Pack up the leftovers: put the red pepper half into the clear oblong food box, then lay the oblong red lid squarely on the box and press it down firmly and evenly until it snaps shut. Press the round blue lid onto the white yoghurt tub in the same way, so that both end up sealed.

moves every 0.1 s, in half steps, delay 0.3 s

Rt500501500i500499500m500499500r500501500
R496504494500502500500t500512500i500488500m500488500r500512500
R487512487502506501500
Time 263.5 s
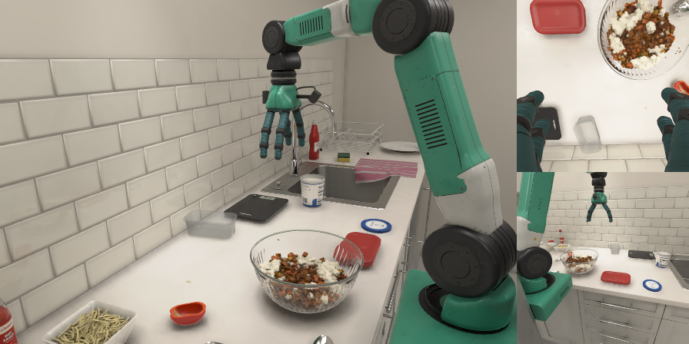C517 R515551471500600500455500411126t518426647i518574647m482574647r482426647e565487414

R476526473503512503500t500510499i500490499m500490499r500510499
R464540458505518504500t500506499i500492499m500492499r500508499
R454552444507522504500t500505500i500496500m500496500r500504500
R444560434506526506500t500501500
R438568428506530506500t500505502i500483501m500483501r500517501
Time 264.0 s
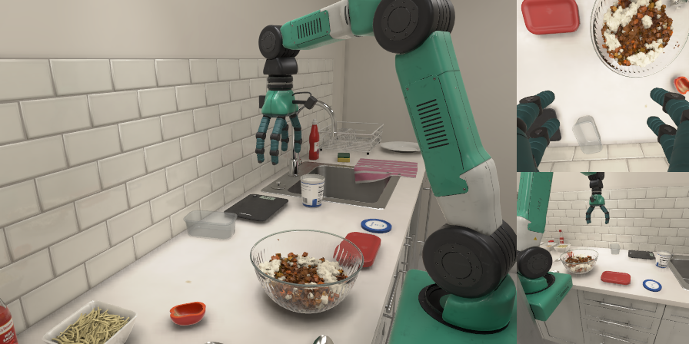C517 R511555467499600502449501414105t518440646i518560647m482560647r482440647e565487413

R436568427508532507500t500502500i500498500m500498500r500502500
R435570425508532507500t500507500i500490500m500490500r500510500
R435570425508530507500t500500499i500507499m500507499r500494499
R437570426508530507500
R436568427508530507500
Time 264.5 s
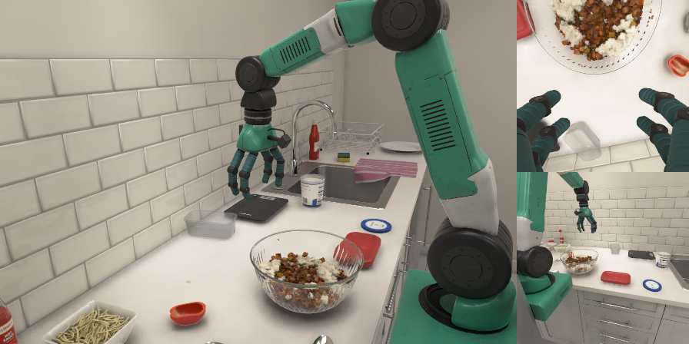C517 R496571450496599509429503429088t518446647i518550647m482550647r482450647e561486406

R436568427506532508500r500497500
R437570426506532508500i500501500m500501500
R437570426508532507500
R436568427508530507500
R439564431506528506500
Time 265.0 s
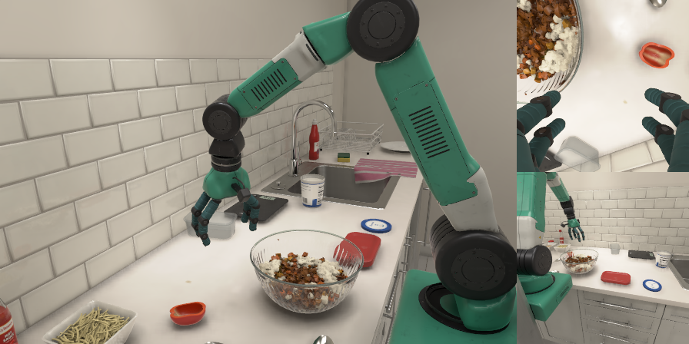C517 R480589432494598518413503451094t518445647i518555646m482555646r482446647e549490402

R447558440506526506500
R459544454504520506500
R473530468502514505500
R485514482501508503500
hold
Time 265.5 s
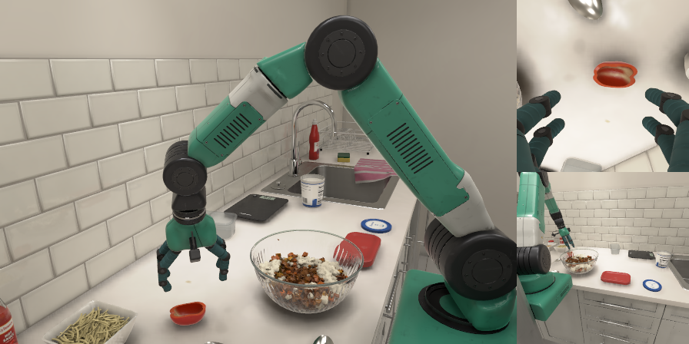C517 R465605415495596526403501474094t518445647i518555647m482555647r482445647e531499394

hold
hold
hold
R499502502t500502500i500499500m500499500r500501500
R499508504t500503500i500496500m500496500r500503500
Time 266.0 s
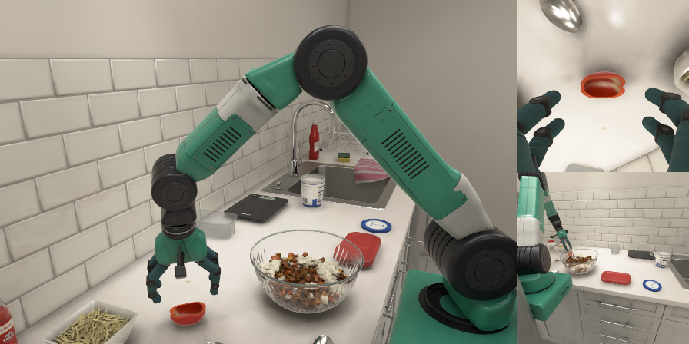C517 R462608411494596527402500479094t518445647i518555647m482555647r482445647e526503392

R499518508t500504501i500494501m500494501r500506501
R497530514t500501500i500498500m500498500r500502500
R495542520t500503500i500495500m500495500r500505500
R495546520t500499500i500498500m500498500r500501500
R496548518t500502500i500494500m500494500r500505500
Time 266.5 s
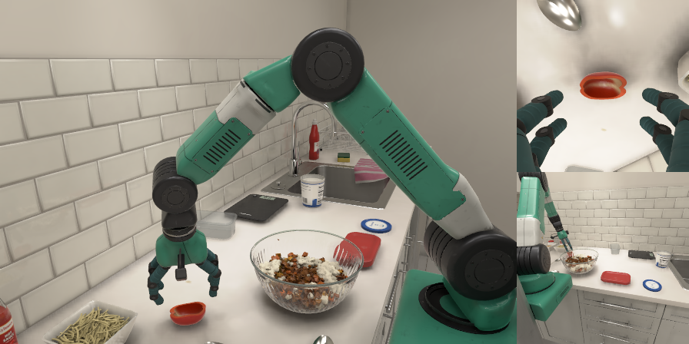C517 R462610412495596527402500479086t518449647i518551647m482551647r482449647e525503392

R496542511t500499500i500502500m500502500r500498500
R497536508
R499524502t500499500
R502516501
R500506500
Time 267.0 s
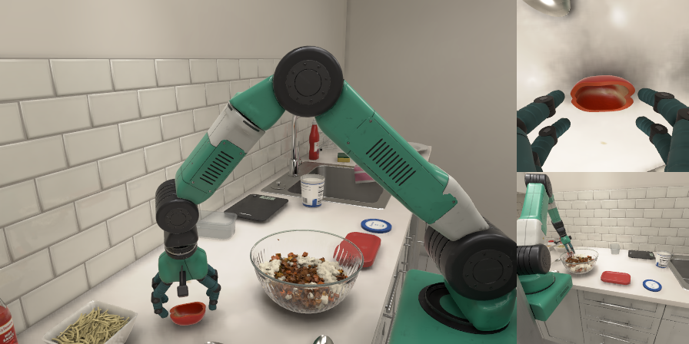C517 R461622417495596527402500479083t518449647i518548647m482548647r482451647e519509395

hold
hold
R500500500t500508500i500494500m500494500r500505500
Rt500514500i500488500m500488500r500511500
Ri500488500m500488500r500511500
Ri500488500m500488500r500511500
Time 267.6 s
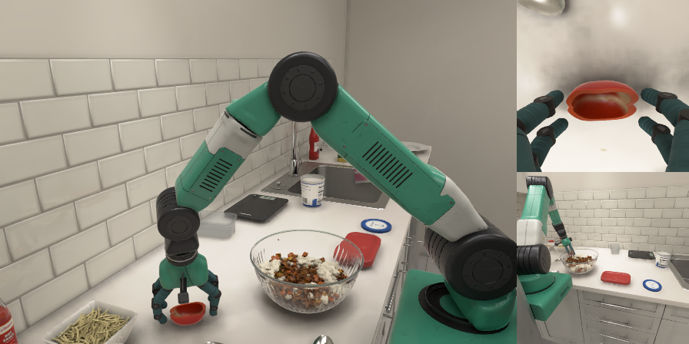C517 R461624417494596527402500479086t518449647i518551647m482551647r482449647e518511395

Rt500503500i500494500m500490500r500511500
Rt500503499i500496499m500497499r500503499
hold
Rt500507499i500493499m500498499r500502499
hold
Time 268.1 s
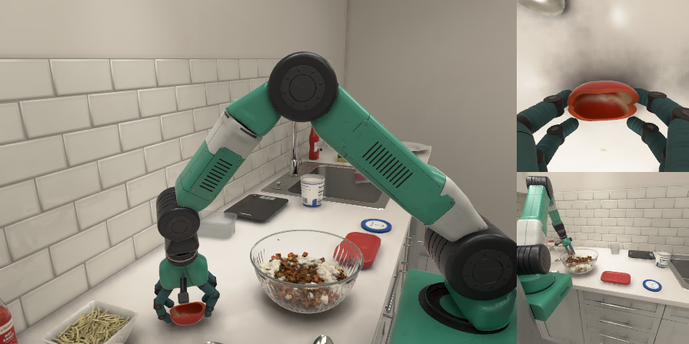C517 R461624417494596527402500479062t518461647i518539647m482535647r482464647e518511395

hold
hold
R500492500
R500482500
R501468504
R501458511499502502500
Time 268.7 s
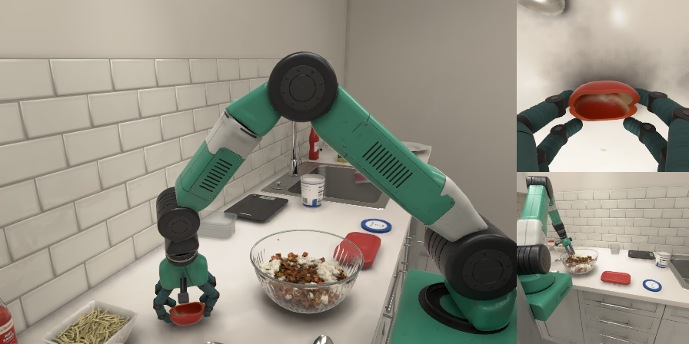C517 R461624417494596527402500479060t518463646i518539646m482532646r482467646e518511395

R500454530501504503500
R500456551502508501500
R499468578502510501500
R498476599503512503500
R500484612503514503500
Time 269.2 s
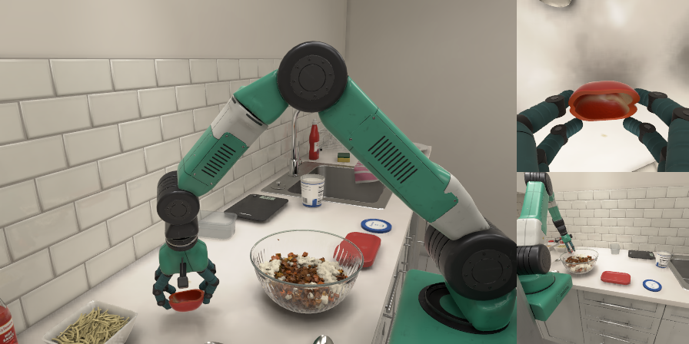C517 R461616419494596527402499480060t518463646i518539646m482532646r482468646e522507396

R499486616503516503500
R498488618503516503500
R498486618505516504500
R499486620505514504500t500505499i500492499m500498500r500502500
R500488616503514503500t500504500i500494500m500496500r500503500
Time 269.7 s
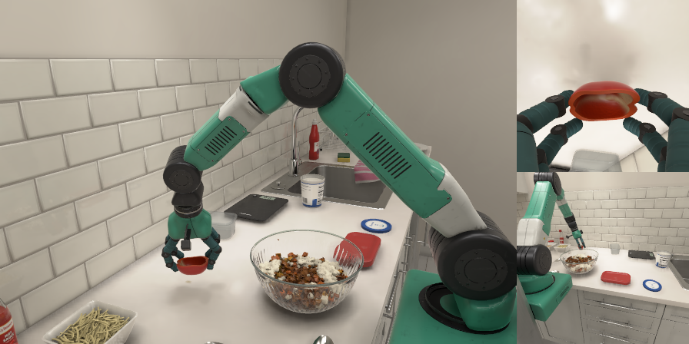C517 R460610444495595530400498491060t518463646i518539646m482532646r482468646e523507408

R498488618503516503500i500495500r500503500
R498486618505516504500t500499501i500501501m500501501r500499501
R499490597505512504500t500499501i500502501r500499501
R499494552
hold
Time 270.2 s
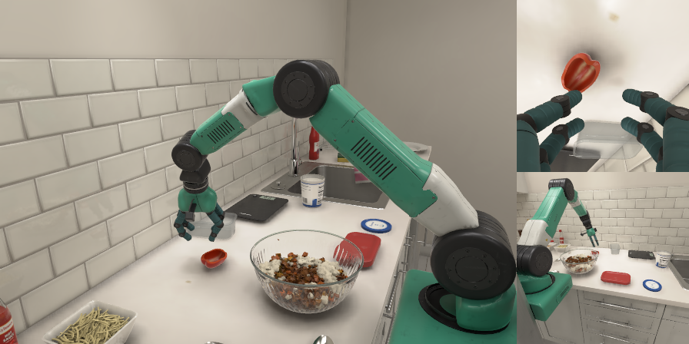C517 R460607474497595532400495505043t518470646i518529646m482529646r482470646e522514423

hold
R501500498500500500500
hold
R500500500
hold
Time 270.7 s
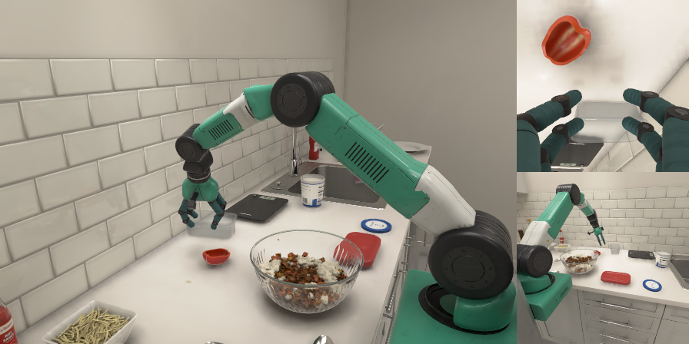C517 R460605487497594534401493510046t518469647i518531647m482531647r482469647e522518429

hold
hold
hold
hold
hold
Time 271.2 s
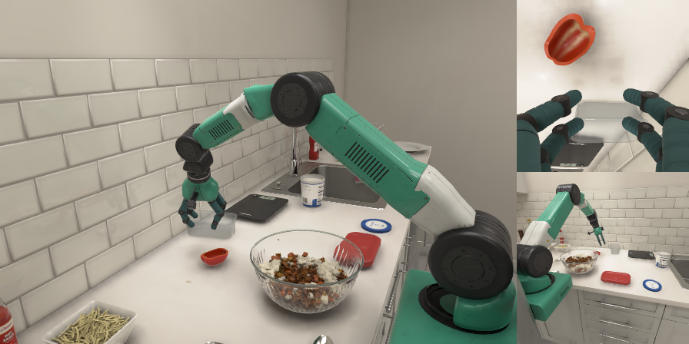C517 R460605487497594534401493510046t518469647i518531647m482531647r482469647e522518429

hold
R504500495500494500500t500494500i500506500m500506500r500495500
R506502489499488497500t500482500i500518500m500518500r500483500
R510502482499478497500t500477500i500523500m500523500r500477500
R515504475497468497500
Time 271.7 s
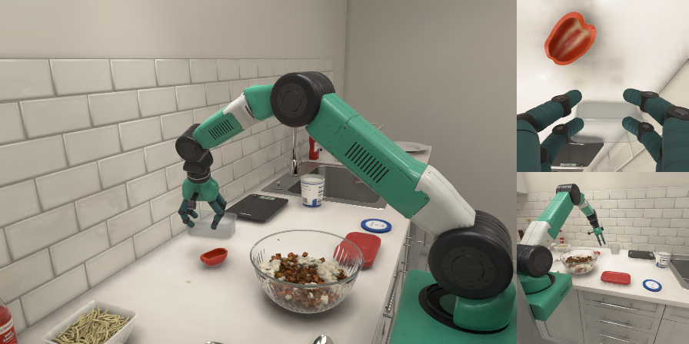C517 R460605487497594534401493510046t518469647i518531647m482531647r482469647e522518429

R520504467498458495500
R524506462498452495500
R525506458496448494500
R524506460496450494500
R520506465498454495500
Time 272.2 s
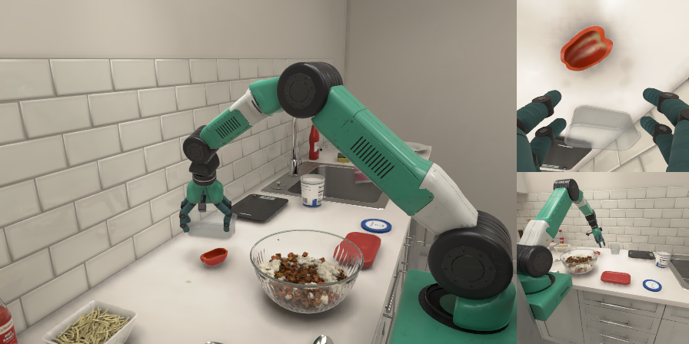C517 R463606482492595532401496488092t518446647i518554647m482554647r482446647e526513427

R517506470498462495500
R512502479498474495500
R509502486499482497500
hold
hold
